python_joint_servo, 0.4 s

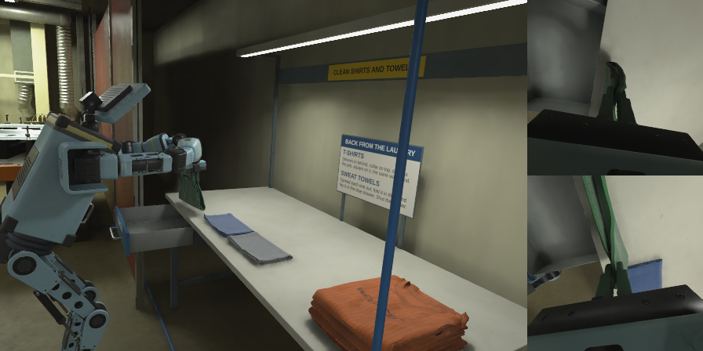R joints 117 1 -82 59 -99 94 -27, 610 8 964, 10 -1 -99, 99 -12 10, 7. L joints 106 30 -64 74 -109 101 -58, 634 224 966, 11 -1 -99, 99 -11 11, 8. Torso joints 404. Base. Camera -191 -1680 1404, 58 79 -20, 81 -58 6
right.servo_j([2.039, 0.025, -1.435, 1.024, -1.733, 1.634, -0.466])
right.gripper.move(0.007)
left.servo_j([1.856, 0.517, -1.120, 1.285, -1.903, 1.770, -1.008])
left.gripper.move(0.008)
torso.move(0.404)
base.move(0.000, 0.000, 0.000)

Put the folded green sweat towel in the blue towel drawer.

right.servo_j([2.014, 0.017, -1.434, 1.178, -1.717, 1.659, -0.293])
right.gripper.move(0.004)
left.servo_j([1.821, 0.673, -1.142, 1.489, -1.821, 1.783, -0.961])
left.gripper.move(0.007)
